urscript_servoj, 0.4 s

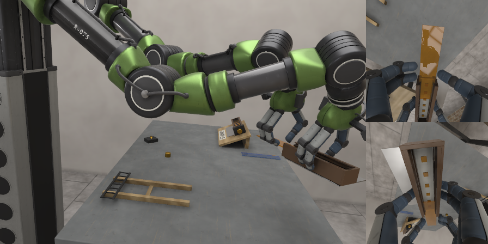R joints 8 47 64 -147 85 -28, 745 -231 192, -13 21 -97, -87 -50 0, 38, tips 0 -26 145, 12 29 146, -12 29 146. L joints -36 55 50 -37 -87 -117, 687 -141 192, 1 1 -100, 86 50 1, 35, tips 0 27 129, 12 -25 131, -12 -25 131. Torso joints 657. Base. Camera 490 -808 408, -8 96 -27, 99 10 7
servoj([0.1442, 0.8228, 1.1246, -2.5619, 1.4828, -0.4912]) # right
rq_move(179) # right
set_thumb([0.000, -0.026, 0.145]) # right
set_index([0.012, 0.029, 0.146]) # right
set_middle([-0.012, 0.029, 0.146]) # right
servoj([-0.6363, 0.9577, 0.8791, -0.6474, -1.5192, -2.0493]) # left
rq_move(184) # left
set_thumb([0.000, 0.027, 0.129]) # left
set_index([0.012, -0.025, 0.131]) # left
set_middle([-0.012, -0.025, 0.131]) # left
set_torso([0.657])
set_base([0.000, 0.000, 0.0000])

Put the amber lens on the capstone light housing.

servoj([0.1441, 0.8228, 1.1298, -2.5619, 1.4860, -0.4888]) # right
rq_move(209) # right
set_thumb([0.000, 0.003, 0.132]) # right
set_index([0.012, 0.005, 0.139]) # right
set_middle([-0.012, 0.006, 0.140]) # right
servoj([-0.6241, 0.8904, 1.0131, -0.6424, -1.5654, -2.0983]) # left
rq_move(162) # left
set_thumb([0.000, 0.032, 0.130]) # left
set_index([0.012, -0.030, 0.131]) # left
set_middle([-0.012, -0.031, 0.131]) # left
set_base([0.000, 0.000, -0.0003])
